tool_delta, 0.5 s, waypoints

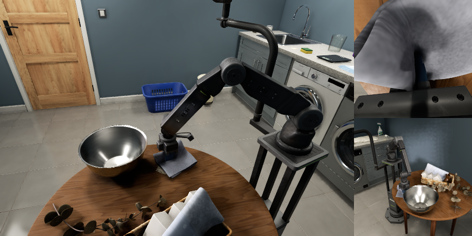R -26 661 721, 0 100 0, 40 -1 -92, 10. Camera 688, 1 53 85, 100 -2 0

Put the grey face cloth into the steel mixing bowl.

R456524504500500500495
